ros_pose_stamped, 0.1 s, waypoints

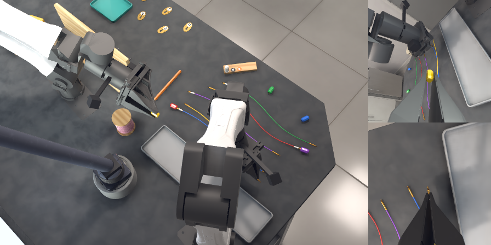R 251 -230 42, 2 -22 -98, -100 -9 -1, 2. L 152 15 147, 33 -88 -34, -51 14 -85, 11. Camera -44 -473 1073, 22 40 -89, 77 -64 -9
right_pose: {position: {x: 0.2507, y: -0.2296, z: 0.0418}, orientation: {x: 0.732, y: -0.672, z: 0.083, w: 0.072}}
right_gripper: {position: 0.0021}
left_pose: {position: {x: 0.1522, y: 0.0154, z: 0.1467}, orientation: {x: 0.318, y: -0.753, z: 0.575, w: 0.023}}
left_gripper: {position: 0.0108}

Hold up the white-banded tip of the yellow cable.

right_pose: {position: {x: 0.2497, y: -0.2184, z: 0.0725}, orientation: {x: 0.628, y: -0.774, z: 0.054, w: 0.052}}
right_gripper: {position: 0.0000}
left_pose: {position: {x: 0.1522, y: 0.0153, z: 0.1471}, orientation: {x: 0.318, y: -0.753, z: 0.575, w: 0.023}}
left_gripper: {position: 0.0096}
